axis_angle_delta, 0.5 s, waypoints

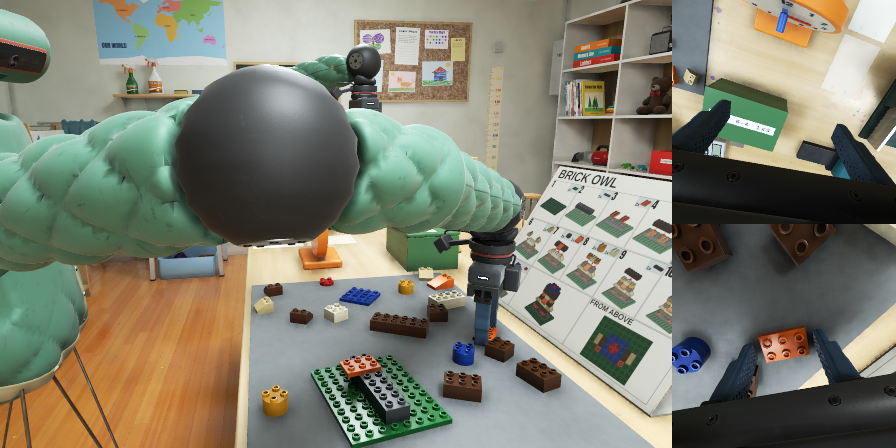R 861 -284 22, 0 0 -100, 69 73 0, 62. L 824 251 294, 0 0 -100, 0 100 0, 110. Camera 446 -894 358, 25 94 -22, 97 -26 -1

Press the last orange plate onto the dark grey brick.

right position: 0.0 0.0 -0.1; gripper: 2.5
left position: 0.0 0.0 0.0; rotation: -1.00 0.05 -0.06 0.1
